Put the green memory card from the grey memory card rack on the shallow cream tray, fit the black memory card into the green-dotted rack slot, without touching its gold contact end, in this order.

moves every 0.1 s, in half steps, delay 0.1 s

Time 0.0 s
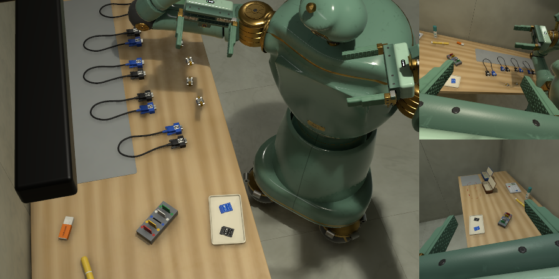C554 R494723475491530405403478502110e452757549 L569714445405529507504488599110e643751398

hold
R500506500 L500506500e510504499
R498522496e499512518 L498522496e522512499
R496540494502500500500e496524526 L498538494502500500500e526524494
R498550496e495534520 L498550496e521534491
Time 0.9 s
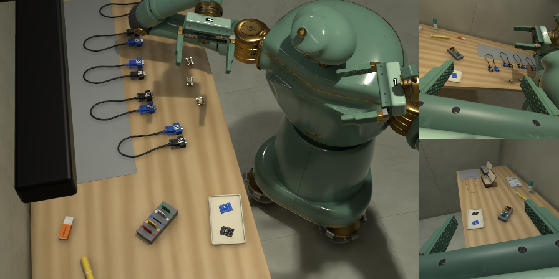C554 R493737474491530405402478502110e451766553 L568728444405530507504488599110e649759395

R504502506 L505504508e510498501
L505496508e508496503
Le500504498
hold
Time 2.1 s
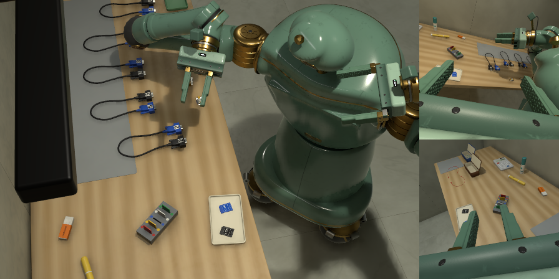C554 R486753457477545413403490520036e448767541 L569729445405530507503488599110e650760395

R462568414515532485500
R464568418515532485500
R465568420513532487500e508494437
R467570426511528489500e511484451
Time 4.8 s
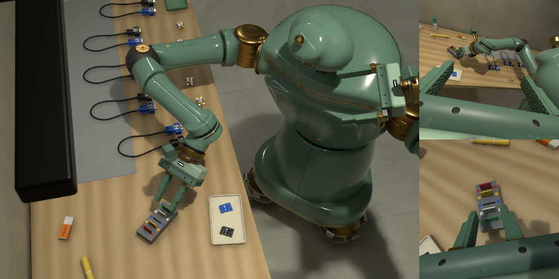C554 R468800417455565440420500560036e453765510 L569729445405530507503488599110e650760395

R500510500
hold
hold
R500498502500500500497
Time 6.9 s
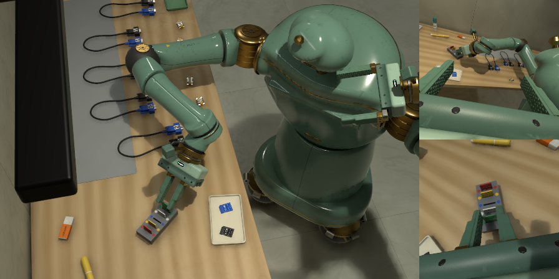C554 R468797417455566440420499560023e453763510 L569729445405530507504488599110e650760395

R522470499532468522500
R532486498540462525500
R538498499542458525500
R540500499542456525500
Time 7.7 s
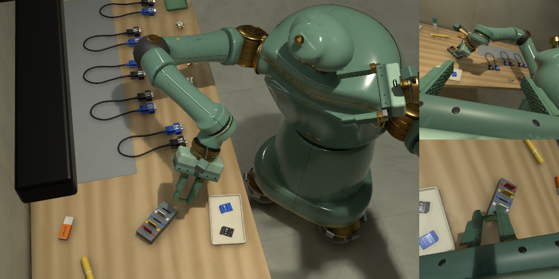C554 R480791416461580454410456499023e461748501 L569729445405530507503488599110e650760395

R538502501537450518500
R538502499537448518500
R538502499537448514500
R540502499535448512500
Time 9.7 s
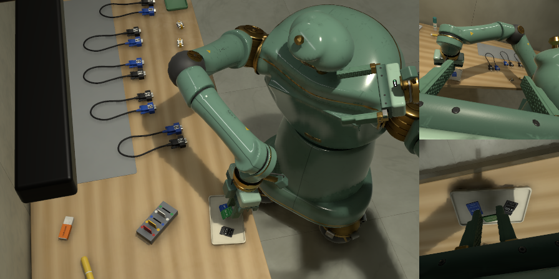C554 R510802415480598494525500403023e484740479 L569729445405530507504488599110e650760395

R498520500
R498526500
R500528500
R504522500500498500500
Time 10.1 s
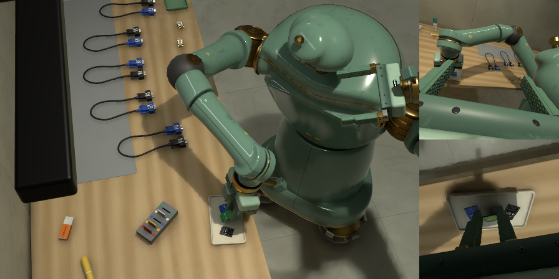C554 R510807414480598494525500403023e483742478 L569729445405530507503488599110e650760395

R504512502500498500508
R504504502500500500500
hold
hold
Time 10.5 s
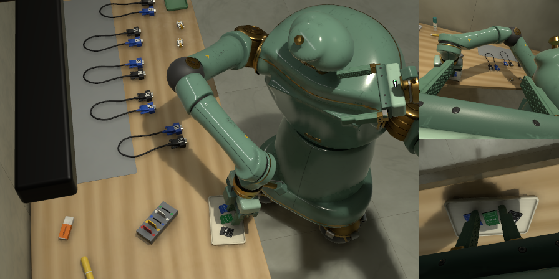C554 R511809414480598495525500403031e483744477 L569729445405530507503488599110e650760395

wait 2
R500490502
R500482500500502502500
R498474494503512508500
R497474488503524516500
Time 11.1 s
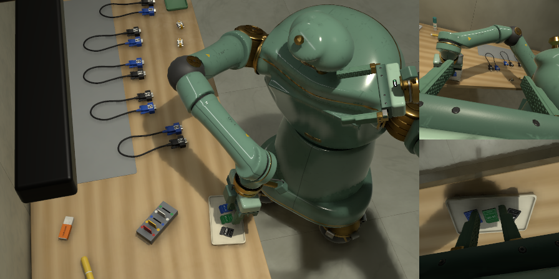C554 R511807414479598495524500403031e484743477 L569729445405530507504488599110e650760395

R495478480504538526500
R492486474504548534500
R492498468501552538500
R492510466499548538500
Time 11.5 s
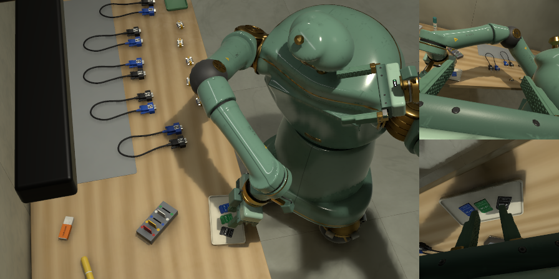C554 R509804410463593505499505400031e497740471 L569729445405530507503488599110e650760395

R494516470498536530500
R497516478497524522500e550548471
R497510488497512512500
hold
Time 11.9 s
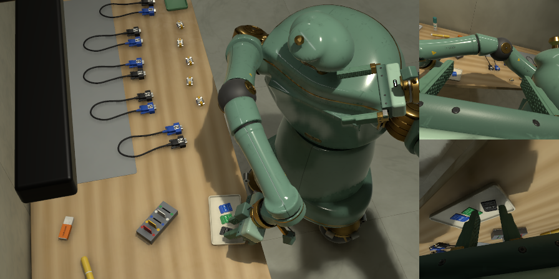C554 R508806404446582518470501405031e514748463 L569729445405530507503488599110e650760395

hold
hold
hold
R500500502
R500502504500500502500
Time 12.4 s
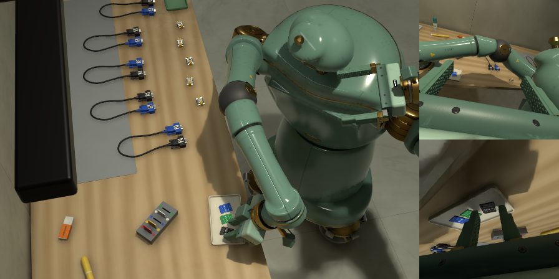C554 R508807404446582517470500405031e515749462 L569729445405530507504488599110e650760395

R498504504
R500506504e490510499
R500506502
R500506502
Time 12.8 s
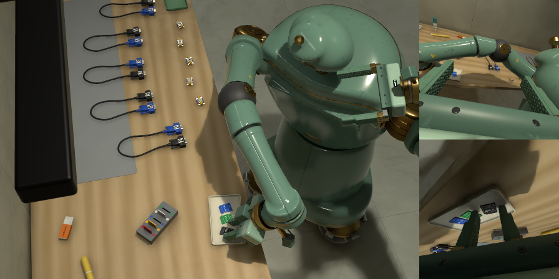C554 R507808404445582517470500405031e514750462 L569729445405530507504488599110e650760395

R500504500
R500502500
R500498502
hold
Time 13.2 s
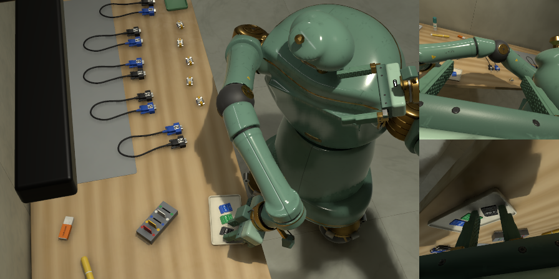C554 R507809404445582517470500405031e513751462 L569729445405530507504488599110e650760395

hold
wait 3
R500498500500500500497
R500500500
R502500502500500500497
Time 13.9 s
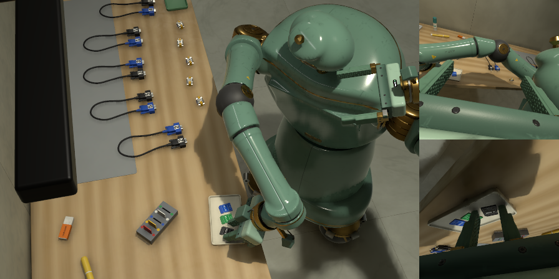C554 R507809404445582517470500405031e513751462 L569729445405530507504488599110e650760395

hold
R500500500500500500497
R500500500
hold
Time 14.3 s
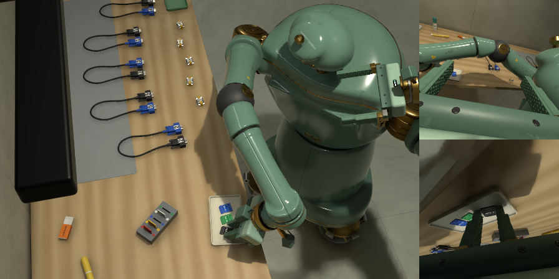C554 R507809404445582518470500405023e513751462 L569729445405530507504488599110e650760395

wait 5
R500492502
R498480502496502500500
R492460507486508503500
R485446511474516504500
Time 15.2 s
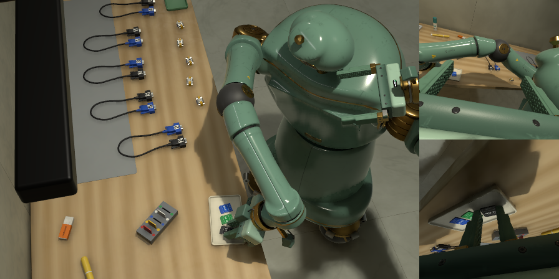C554 R507807404445582517469499405023e513750462 L569729445405530507503488599110e650760395

R475436514460526507500
R469436516450534505500
R465452518446536504500
R465470518448536501500
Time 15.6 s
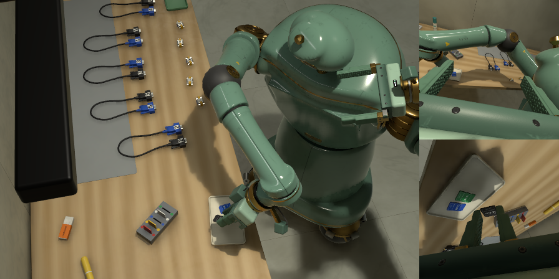C554 R503795407444582504454473415023e503740469 L569729445405530507504488599110e650760395

R463486517448536497500
R463494517446536496500
R463500517445536494500e426522535
R465500516447536492500e430526537
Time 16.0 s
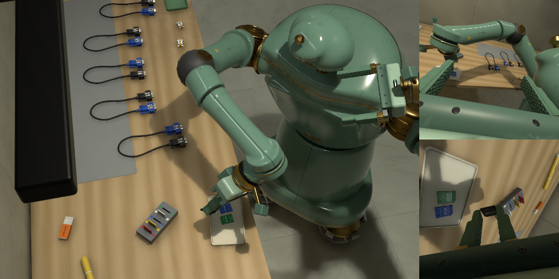C554 R495791410443581487436446446023e488738478 L569729445405530507504488599110e650760395

R465500514447534490500
R463498515447534488500
R463498515447534484500e443524546
R465498512447532482500e449516550
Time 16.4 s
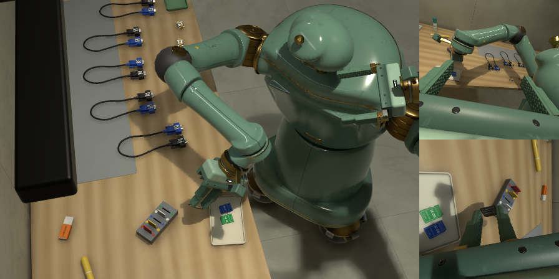C554 R488792413444577470423438487023e474743486 L569729445405530507504488599110e650760395

R465500512447530480500e455512551
R465500512448530477500e457512553
R463500511446528474500e458520555
R463504511446528472500e460524555
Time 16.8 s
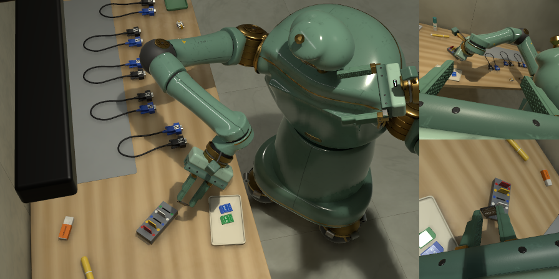C554 R481792415446571455416450522023e464747497 L569729445405530507504488599110e650760395

R461510513450526469500e462532555
R463514511452522469500
R468510508462518474500
R476508508475512482500
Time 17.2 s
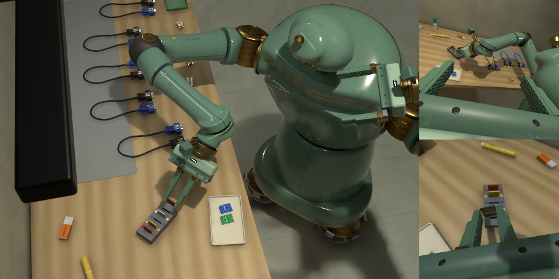C554 R473793418449562440416482552023e456754508 L569729445405530507504488599110e650760395

R488502505485506491500
hold
hold
hold
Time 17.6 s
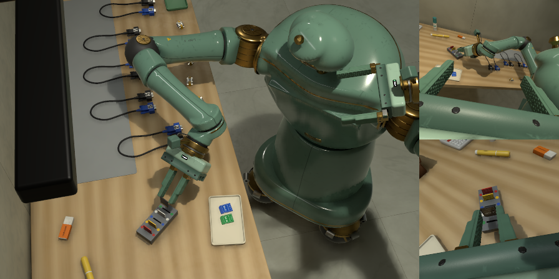C554 R469795419451557434420501560023e453759513 L569729445405530507504488599110e650760395

R502508500
R502516500
R502522500e502502496
R502522500502500498500e502494498
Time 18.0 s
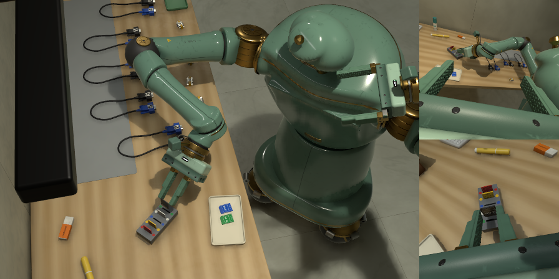C554 R470797419451557434420501560023e453760512 L569729445405530507504488599110e650760395

R502516500e502494498
R502510500500500500500e502494498
R502502500
hold
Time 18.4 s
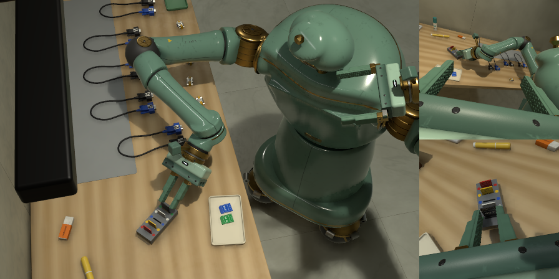C554 R470801418452558434420501559023e453759512 L569729445405530507504488599110e650760395

R500500502
hold
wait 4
R502502502
R502504502e502496498
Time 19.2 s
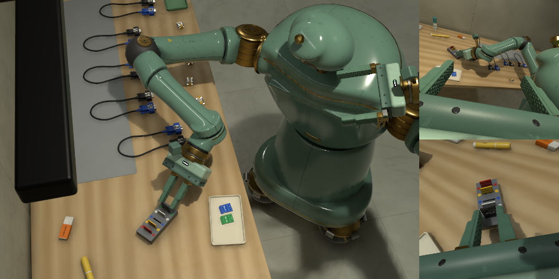C554 R470801419452558434420501559023e453759512 L569729445405530507503488599110e650760395

R500506502e502492500
R500506502e502492500
R500506502502500498500e502498498
R502506502506500496500e502500496
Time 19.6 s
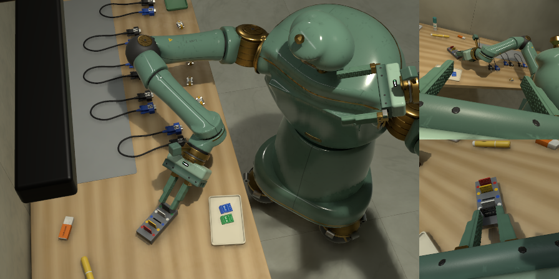C554 R470802419452558434420501560023e454758512 L569729445405530507504488599110e650760395

R502506502510500493500e502494498
R502506502511500491500
R500504502509500491500
R500502502506500496500
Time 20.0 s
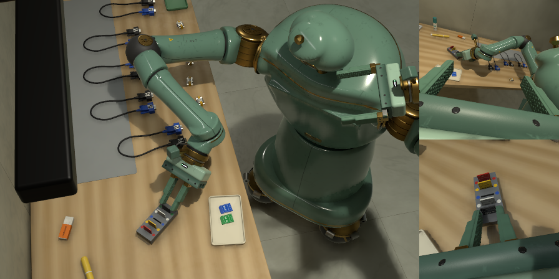C554 R470804419454563438420501560024e454757511 L569729445405530507504488599110e650760395

hold
hold
R502498500500500500512
hold
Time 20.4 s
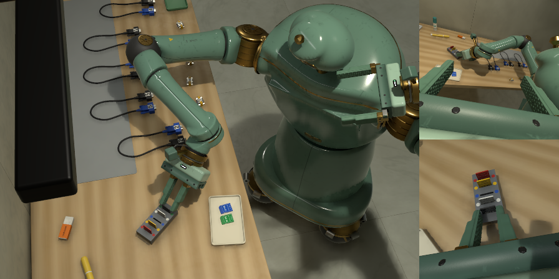C554 R470804419456566439420501560023e454757511 L569729445405530507504488599110e650760395

hold
R500498502
R500496502
R500486502
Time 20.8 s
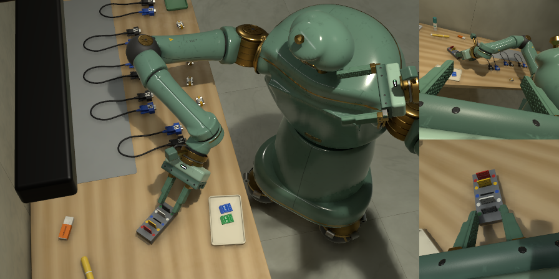C554 R470804419456566439420501560035e454757511 L569729445405530507504488599110e650760395

R502472502500500500534
R505456508
R507444518
R516434535
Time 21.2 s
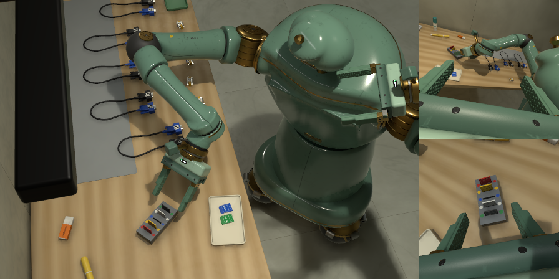C554 R470798420456566439420501560069e454754512 L569729445405530507504488599110e650760395

R523436551
R523448551
R517464539
R509480519
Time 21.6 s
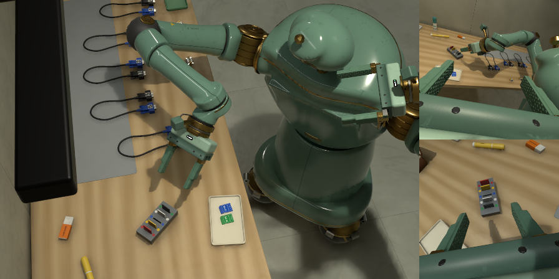C554 R474787428456566439420501560069e455748518 L569729445405530507504488599110e650760395

R505492508
hold
hold
hold
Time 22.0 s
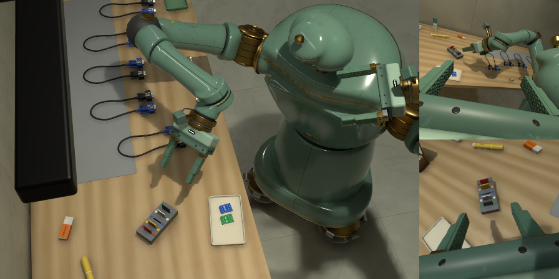C554 R475784430456566439420501560069e455747520 L569729445405530507504488599110e650760395

hold
hold
hold
hold
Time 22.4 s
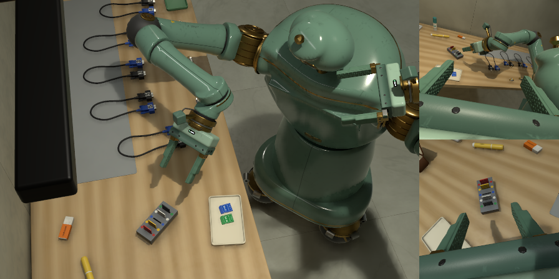C554 R475784430456566439420501560069e455747520 L569729445405530507504488599110e650760395

hold
hold
hold
hold
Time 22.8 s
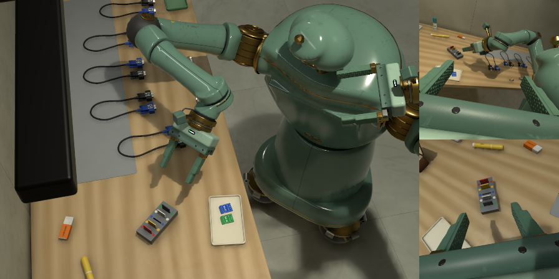C554 R475784430456566439420501560069e455747520 L569729445405530507504488599110e650760395

done
